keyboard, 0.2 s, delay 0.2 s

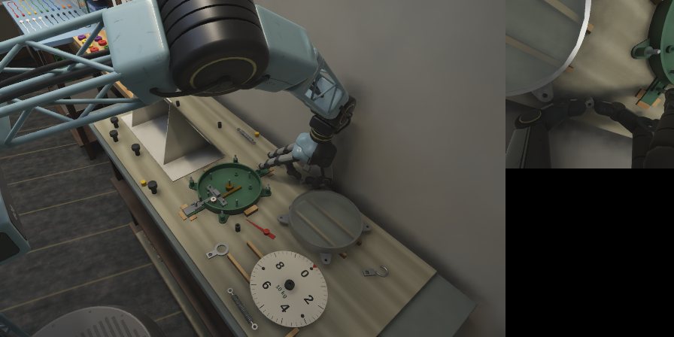R 161 696 685, -13 99 7, -89 -15 43, 12, tips 0 -18 158, 30 124 157, 0 17 160, -30 122 159. Camera 722, 1 69 72, 100 -1 0

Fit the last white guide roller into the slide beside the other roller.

> x12 thumb 0 -3 -1 middle 0 2 -1
